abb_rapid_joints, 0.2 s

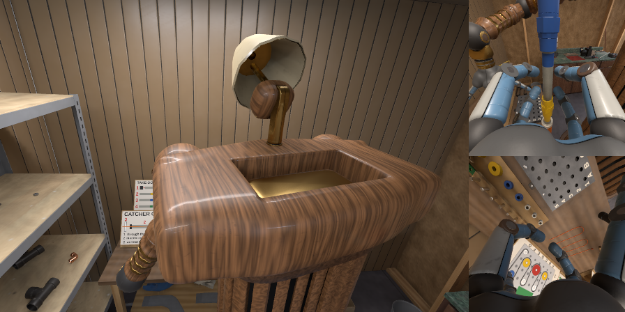R joints 63 83 -113 116 73 -73 -27, 564 -313 259, 0 0 -100, 10 100 0, 17, tips 0 -18 163, 146 0 157, 0 18 163, -146 0 157. L joints 65 31 -93 115 117 -76 66, 417 -72 468, -43 -90 0, -64 30 71, 48, tips 0 34 179, 34 0 179, 0 -34 179, -34 0 179. Torso joints 621. Base. Camera -453 298 1127, 86 -33 -39, -33 -94 5
T_ROB_R: MoveAbsJ [63.2,83.0,-113.2,116.2,72.6,-72.5,-27.4], vmax, fine, tool0;
T_ROB_R: g_MoveTo 16.9;
T_ROB_R: Set_thumb [0.0,-18.2,162.8];
T_ROB_R: Set_index [146.3,-0.2,157.2];
T_ROB_R: Set_middle [0.2,18.4,162.7];
T_ROB_R: Set_ring [-146.2,0.2,157.2];
T_ROB_L: MoveAbsJ [64.7,30.7,-92.6,114.8,117.3,-75.6,65.6], vmax, fine, tool0;
T_ROB_L: g_MoveTo 48.5;
T_ROB_L: Set_thumb [0.0,34.5,179.2];
T_ROB_L: Set_index [33.8,-0.3,179.1];
T_ROB_L: Set_middle [-0.2,-33.6,179.0];
T_ROB_L: Set_ring [-33.9,0.0,178.7];
Set_torso [621.3];
Set_base [0.0,0.0,0.0];

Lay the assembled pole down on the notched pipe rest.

T_ROB_R: g_MoveTo 16.7;
T_ROB_R: Set_thumb [0.0,-17.8,163.2];
T_ROB_R: Set_index [145.8,-0.2,156.8];
T_ROB_R: Set_middle [0.2,18.7,162.6];
T_ROB_R: Set_ring [-145.8,0.2,156.7];
T_ROB_L: MoveAbsJ [64.7,30.7,-92.6,114.7,117.3,-75.6,65.5], vmax, fine, tool0;
T_ROB_L: g_MoveTo 47.3;
T_ROB_L: Set_thumb [0.0,31.6,179.3];
T_ROB_L: Set_index [31.0,-0.3,179.2];
T_ROB_L: Set_middle [-0.2,-31.3,179.1];
T_ROB_L: Set_ring [-31.6,0.0,178.8];
Set_base [-0.1,-0.1,0.0];
